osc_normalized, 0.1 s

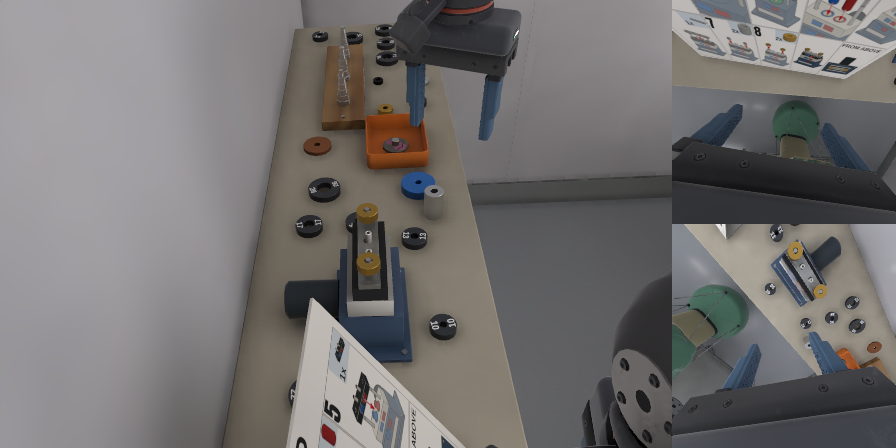R 660 -152 281, 0 0 -100, 96 -29 0, 68. L 553 263 233, 0 0 -100, 0 -100 0, 110. Camera 666 401 633, 18 -72 -67, -98 -17 -8

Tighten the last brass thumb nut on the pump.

[0.002, -0.001, 0.000, -0.001, -0.005, 0.001, -0.29, 0.000, 0.000, 0.000, 0.000, 0.000, 0.000, -1.00]
